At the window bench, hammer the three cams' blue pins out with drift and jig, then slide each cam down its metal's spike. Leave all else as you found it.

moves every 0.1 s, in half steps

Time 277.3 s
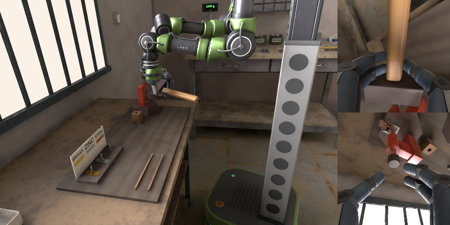C524 R463568530461591485536500407030t500476646i512523647m488523646e575522548 L493586496544582537439557446020t500520645i512483646m488484646e564533466

L520534470490544516500
L518536472490542516500
L514536474492542516500
L510536476492544516500
L506536476494544518500
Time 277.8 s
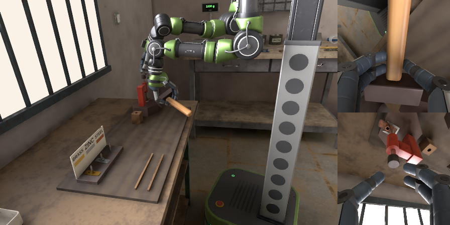C524 R464568530461591485536500407030t500476646i512523647m488523646e575522548 L496595489543589517418546466020t500520645i512483646m488484646e570533464

L502536478496544518500
L500536480496544518500
L498536482498544518500
L496536484498544518500
L492536486500538516500
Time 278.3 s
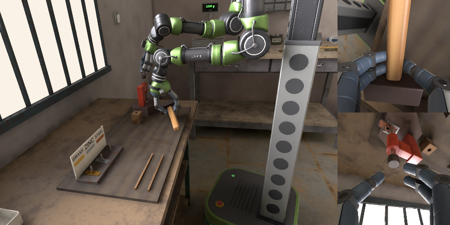C524 R464568530461591484536500407030t500476646i512523647m488523646e575522548 L495605485534594502406534494020t500520645i512483646m488484646e575532462

L492534490500530516500
L496532494500520514500
L500528496500514514500
L502524498500508512500
L502520500502504510500
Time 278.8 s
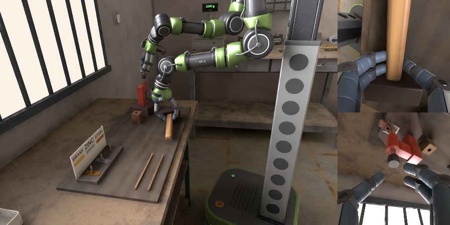C524 R463568530461591484536500407030t500476646i512523647m488523646e575522548 L494613483526597498404526506019t500520645i512483646m488483646e578532462

L502512500502500508500
hold
Li500525488m500522490
L502496500
Lt500471485i500526487m500524489
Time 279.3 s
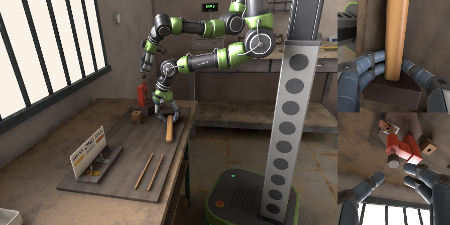C524 R464568530461591484536500407030t500476646i512523647m488523646e575522548 L494614483522597499403523506019t500518644i512481647m488481646e579532461

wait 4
R502496502
hold
hold
R504498502
hold
hold
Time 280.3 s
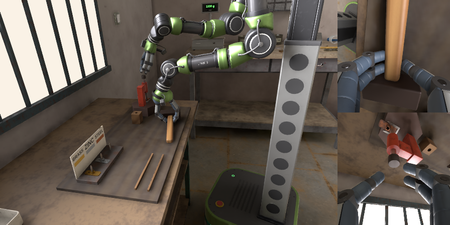C524 R464567531461591484536500407030t500476646i512523647m488523646e575522548 L494614483522597499403522506019t500518644i512481647m488481646e579532461

R504506500 L502500502t500481492i500518492m500516493
R504516500 Lt500495499i500504499m500504499
R504528500 Lt500501500i500499500m500499500
R506532500 Lt500503500i500499500m500499500
R506532500 Lt500504500i500498499m500498499
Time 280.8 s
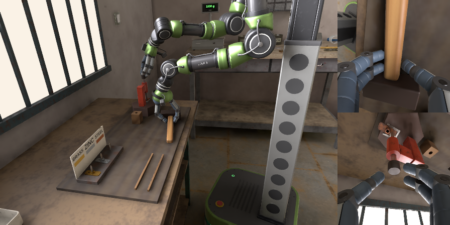C524 R464572531461591485536500407030t500476646i512523647m488523646e575522548 L494615483523597499403523506025t500520644i512478647m488478647e579532461

R506526500 Lt500506500i500495499m500495499
R504516500 Lt500508501i500493499m500493499
Li500495500
Lm500497500
hold
R502498502t500505500i500495500m500495500
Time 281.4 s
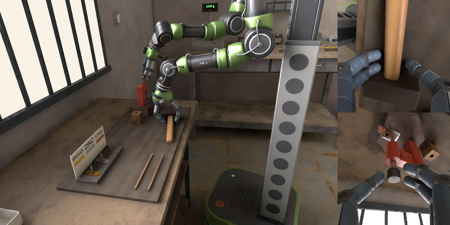C524 R464575530461591484536500407030t500476646i512523647m488523646e575522548 L494615483523597499403523506039t500528645i512472647m488472646e578532461

hold
Rt500505500i500495500
Rt500505500i500495500m500495500
Rt500505500i500495500m500495500
Rt500505500i500495500
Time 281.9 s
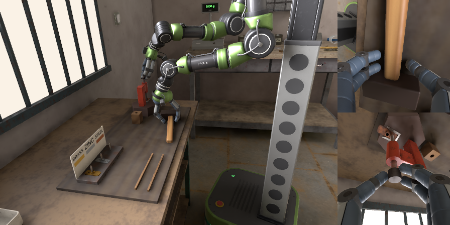C524 R464575531461591484536500407017t500483646i512517647m488517647e575522548 L494615483523597499403523506039t500528645i512472647m488472646e578532461

Rt500500499i500498500m500495500
Rt500505498i500497499m500497499
Rt500509496i500493497m500494497
Rt500514494i500491496m500492496
Rt500512495 Lt500501501
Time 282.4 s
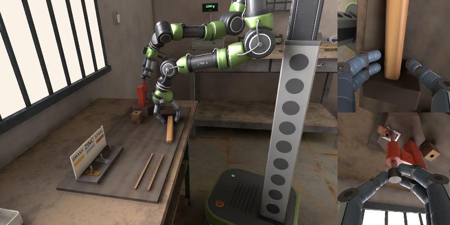C524 R464575531461591484536500407013t500485645i512515646m488515646e575522548 L494615483523597499403523506039t500528645i512472647m488472646e578532461

hold
Ri500491497
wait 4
L502500500
hold
hold
hold
R502488500 L502488502498500496500
R502476500500500498500 L502474502498500492500t500495500i500504500m500503501
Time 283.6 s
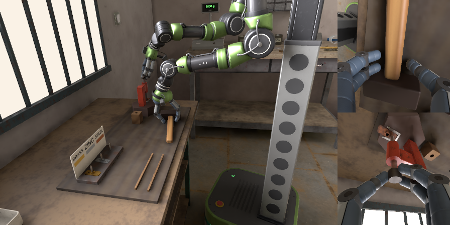C524 R464574531461591484536500407013t500485645i512515646m488515646e575522548 L494614483524597498403524506040t500529646i512472647m488472646e578532461

R500462498500500496500 L498458502500500488500i500505500m500504501
R500454500498500494500 L498450504500496486500i500505500m500505500
R502440500 L488450512504486482500t500496499m500503499
R502426500500500496500 L480454522508472480500t500499500m500502500
R502414500 L470458536514458476500m500501500
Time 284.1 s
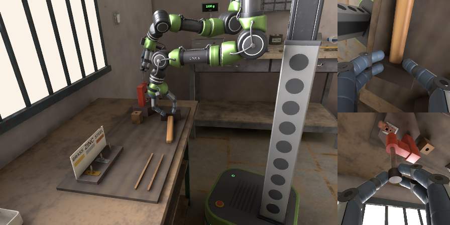C524 R464563530464592484536498407013t500485645i512515646m488515646e573521548 L492605486535594504406535498029t500523646i512477647m488476647e573533463

R502406500 L466458548516444474500t500501500
R504404500 L463458560516434472500
R510406506498498500500 L467460566516426472500
R538426524498494500500 L471462572514420474500
R570448547498488498500 L477468576512418476500
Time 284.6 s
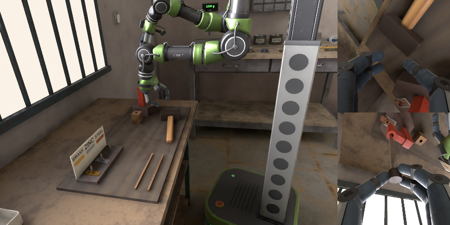C524 R466545532465592483538498408013t500485645i512515646m488515646e571520547 L484596499542583536427555459030t500524645i512477647m488477647e559533467

R597472563498482498500 L483472580510416478500
R607482569498478498500 L491478582508416478500
R611490571498478500500 L493482582506416480500
R611496569500478500500 L495488582504416480500
R605502563502478502500 L497494580500416480500
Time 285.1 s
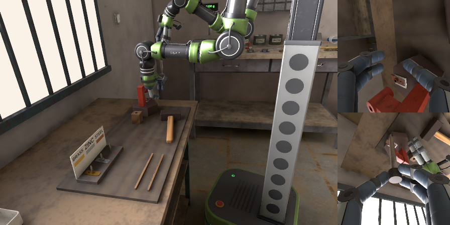C524 R489542547468592477552496415013t500485645i512515646m488515646e589529556 L482592517524576561471565430030t500524645i512477647m488477647e555533468

R595504555502480502500 L497498578498416480500
R574504541502486502500 L497500574494416482500
R552504529502490500500 L497504572492414482500
R528502514 L493508568488416482500
L491512564484416480500
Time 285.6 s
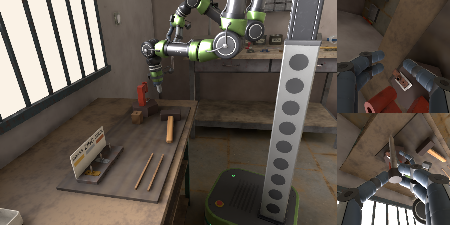C524 R501543554469592475559498419013t500485645i512515646m488515646e604532560 L480593533495578563526561426030t500524645i512477647m488477647e554533470

R504500502 L485512558480418480500
L481514552476418480500
L474516542470422482500
L470518536464424482500
L464516526462432482500
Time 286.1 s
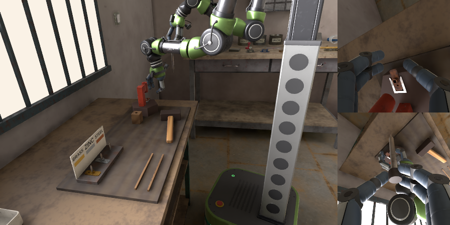C524 R501543554470592475559498420013t500485645i512515646m488515646e604532560 L474598543477590536573541444030t500524645i512477647m488477647e544531479

L462516518462438484500
Rt500510497i500490496m500491497 L464512510466450486500
R502498498 L470510506470460490500
L478506502478474492500
L486504500486482496500
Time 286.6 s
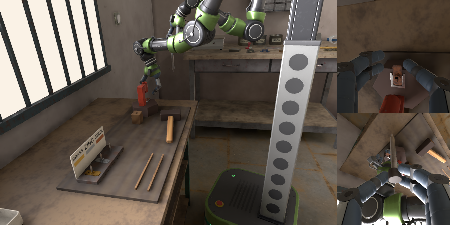C524 R501543554470592475559498419013t500485645i512515646m488515646e604532560 L467601544479597508590523464030t500524645i512477647m488477647e530524492

hold
L498498498496496500500
L502498498
hold
hold
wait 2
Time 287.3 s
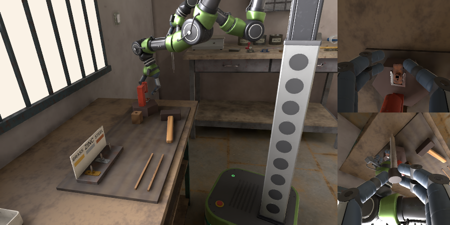C524 R501543554470592475559498419013t500485645i512515646m488515646e604532560 L467601544479598505591521466030t500524645i512477647m488477647e528522494

R500500498 L502498500
hold
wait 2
L502500498500500498500
L500502496496500494500
L500504494492502488500
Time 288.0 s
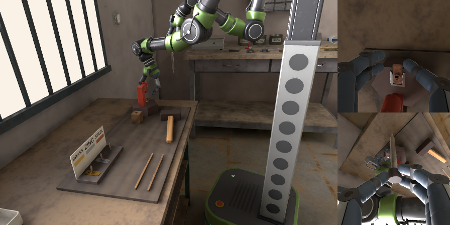C524 R501543554470592475559498419013t500485645i512515646m488515646e604532560 L467601543481598504592519465030t500524645i512477647m488477647e527522494

L498506492486502484500
L498508488482502480500
L498510486480502478500
L498510488484502480500
L500510490488502486500
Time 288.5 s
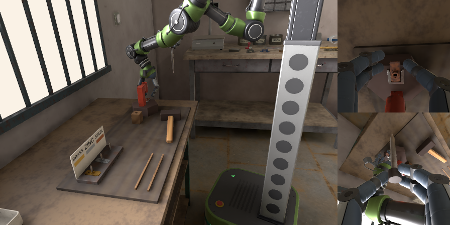C524 R501543554470592475559498419013t500485645i512515646m488515646e604532560 L466604541495600492593502463030t500524645i512477647m488477647e516513503

L502510490494500492500
L502510492
hold
L502500498500500500500
hold
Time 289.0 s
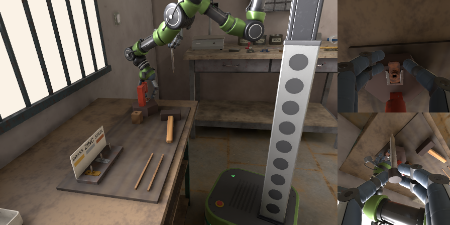C524 R501543554470592475559498419013t500485645i512515646m488515646e604532560 L466605540498600491593499463030t500524645i512477647m488477647e511507506

Lt500496500i500504500m500504500
L504498498t500495500i500505500m500505500
Lt500495500i500505500m500505500
Lt500495500i500505500m500505500
Lt500495500i500505500m500505500
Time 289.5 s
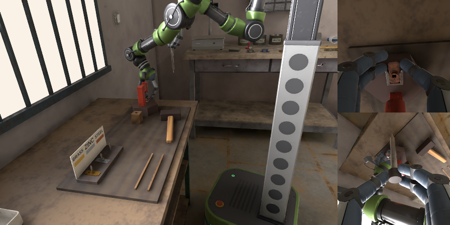C524 R501543554470592475559498419013t500485645i512515646m488515646e604532560 L466606540498600490593499463018t500518645i512483647m488483647e511508506

Lt500495500i500505500m500505500
Lt500495500i500505500m500505500
Lt500495500i500505500m500505500
Lt500495500i500505500m500505500
Lt500501500i500505500m500500499
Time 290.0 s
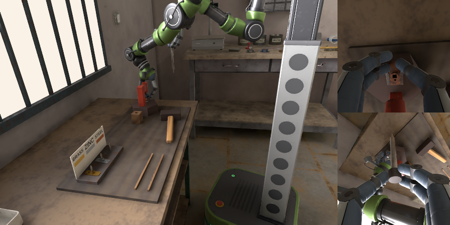C524 R501543554470592475559498419013t500485645i512515646m488515646e604532560 L466605540498600490593499463004t500511646i512490647m488489647e511508506

Li500506500m500499500
Li500506500
Lt500494498i500502498m500504499
Lt500489496i500504497m500508497
Lt500486495i500505496m500511496
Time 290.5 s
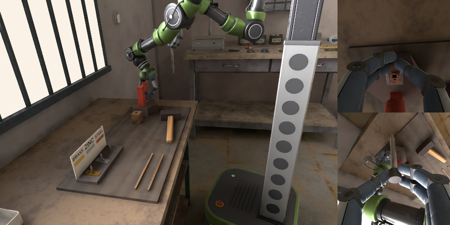C524 R501543554470592475559498419013t500485645i512515646m488515646e604532560 L466605540498600490593499463000t500510645i512496645m488489646e511508506

hold
hold
L502494502
L504488506502500502500
L506484514506500508500
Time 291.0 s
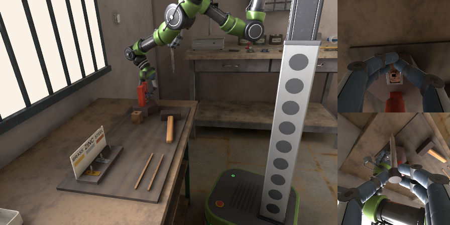C524 R501543554470592475559498419013t500485645i512515646m488515646e604532560 L466605541497600491593499463000t500508645i512498643m488487647e511508506

L510484522514500514500
L514482532522500522500
L514476540528502530500
L504458534534508534500
L490436524540514538500
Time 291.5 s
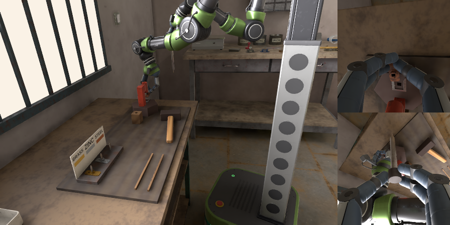C524 R501543554470592475559498420013t500485645i512515646m488515646e604532560 L467599548479597509590523463000t500508644i512498643m488487648e526521497

L474410506544524542500
L466392488543532548500
R494502490 L462382464537536550500
R486506480 L465382444529540552500
R472514462500498500500 L467390424519540550500
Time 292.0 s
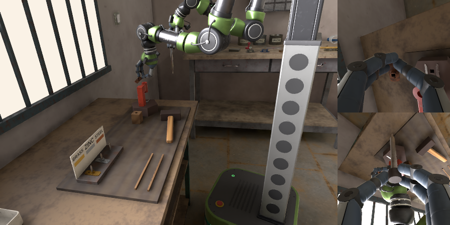C524 R499544552470592475559498420013t500485645i512515646m488515646e603532560 L459576544455579542565562455000t500508644i512498643m488487648e542530480

R459522448 L471400408508540546500
R449526433 L475414394498538542500
R445528427500498500500 L481426384490536538500
R445530425500496500500 L485440376484534532500
R447530425500496500500 L491450370478532528500
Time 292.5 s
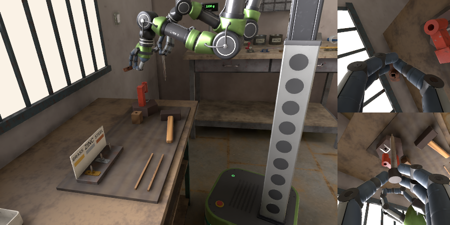C524 R488550538471592475561498421013t500485645i512515646m488515646e594530556 L454559520448566554531573439000t500508644i512498643m488487648e554533470

R447528425500496500500 L495462366472530522500
R449528425500496500500 L497472366468530518500
R449528425500494500500 L499486364466530512500
R449528425 L501496364464530508500
R449528425500494502500 L505508364464530504500
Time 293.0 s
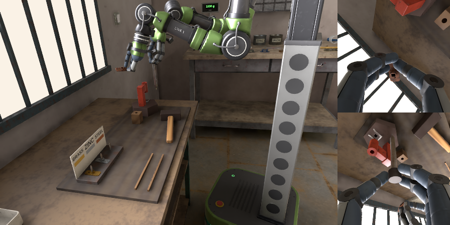C524 R476556522472593474564498423013t500485645i512515646m488515646e584526550 L454556491453573549508559420000t500508644i512498643m488487648e559533466

R451528423500494502500 L507518364464528502500
R451528425500494502500 L511530366464528498500
R451526425498494502500 L513538370464528496500
R449526425498492502500 L513548374464526492500
R449526425500492502500 L515556380466526490500
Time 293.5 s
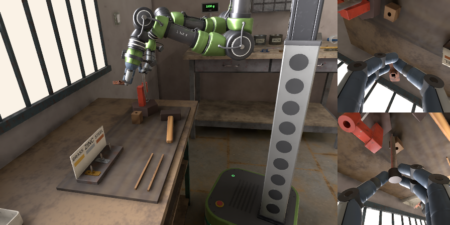C524 R465563505473592472567498426013t500485645i512515646m488515646e573520542 L456563463464585538491537408000t500508644i512498643m488487648e560533466

R449526427500492502500 L515566384466524488500
R453524430500492502500 L517574390468524488500
R463520444 L519582394470524488500
R474512460498494500500 L521588400472524486500
R488506478 L521596406472522486500
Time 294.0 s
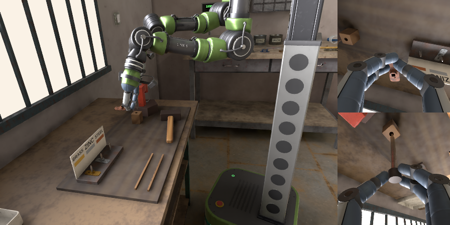C524 R456568493474592471571498430013t500485645i512515646m488515646e562510534 L459581440479595524476519405000t500508644i512498643m488487648e559533465

R496500492 L521598414474522486500
L521600422476520486500
L521594432478518488500
L517574450484514490500
L512550466488510494500
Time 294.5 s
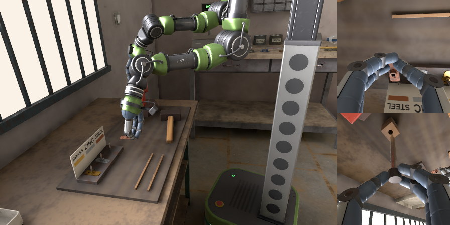C524 R455568492474592471571498430013t500485645i512515646m488515646e560509534 L463600424491599511464507407000t500508644i512498643m488487648e556533464

L508526482
hold
L502502500498500500500
L502498502
hold
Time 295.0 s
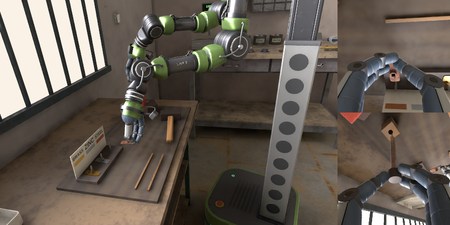C524 R455568492474592471571498430013t500485645i512515646m488515646e561509534 L464603423492599509463506407000t500508644i512498643m488487648e555533463

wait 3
R504496500
hold
hold
R504498502
hold
hold
R504506504500502502500 L490498504
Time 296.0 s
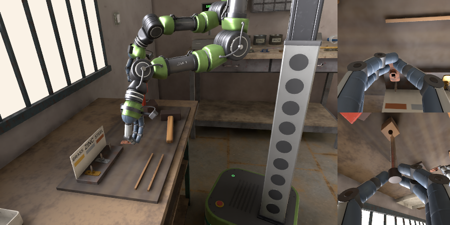C524 R456568492474592471571498430013t500485645i512515646m488515646e561509534 L463603423492599509463506407000t500508644i512498643m488487648e555533463

R504516504500502504500 L476498506502502502500
R504526504 L454498510504504502500
R504528502500500504500 L440498513506506502500
R504528502 L430498515506506502500
R502526502 L430498517506506504500
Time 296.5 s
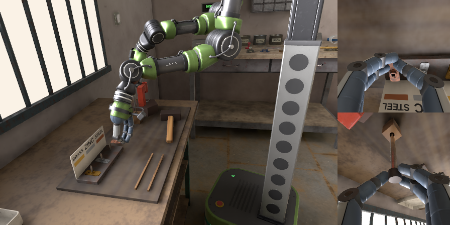C524 R456573493472591471571499430013t500485645i512515646m488515646e561509534 L452603425492599512460508409000t500508644i512498643m488487648e547532461

R504526502 L444500513
R504524502 L464504510
R504526502 L484508504
R504524502 L496512502
R504524500 L502514500
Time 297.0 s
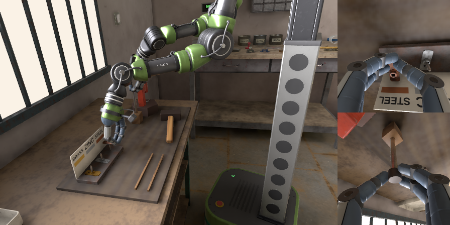C524 R456579493472591471571499430013t500485645i512515646m488515646e560509533 L446605426491599514459509409000t500508644i512498643m488487648e540531459

R504524500 L502518500
R502524500 L502524500
R502522502 L502530502
L502530502
R504506502t500508497i500493498m500494498 L504528502t500492496
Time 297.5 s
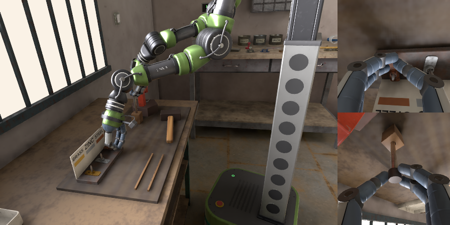C524 R455584493472591471571499430013t500485645i512515646m488515646e559507533 L445611427491599514459509409000t500508644i512498643m488487648e538530459

Rt500503499i500498499m500498499 L504518500t500497498i500496501m500507497
Rt500499500i500501500m500501500 Lt500507500i500487502m500498498
Rt500498500i500502500m500502500 Lt500514501i500481503m500492499
Rt500497500i500503500m500503500 Lt500515501i500483502m500490499
Rt500496500i500504500m500504500
